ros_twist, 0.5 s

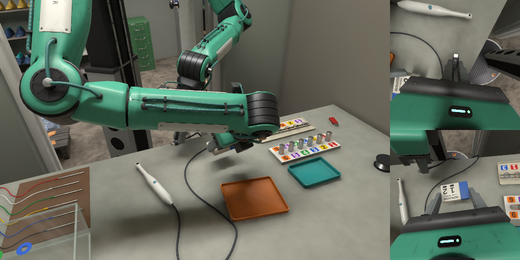R 384 -269 78, -47 47 -75, 70 71 1, 69. L 248 -253 61, -18 -26 -95, -80 60 -1, 15. Camera 530 -836 507, -31 78 -55, 94 34 -6

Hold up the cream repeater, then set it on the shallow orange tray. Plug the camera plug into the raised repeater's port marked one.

right_twist: {linear: {x: -0.002, y: -0.107, z: 0.047}, angular: {x: -0.14, y: -0.26, z: -0.62}}
right_gripper: {position: 0.059}
left_twist: {linear: {x: 0.091, y: -0.031, z: 0.012}, angular: {x: -0.11, y: -0.03, z: -0.12}}
left_gripper: {position: 0.000}
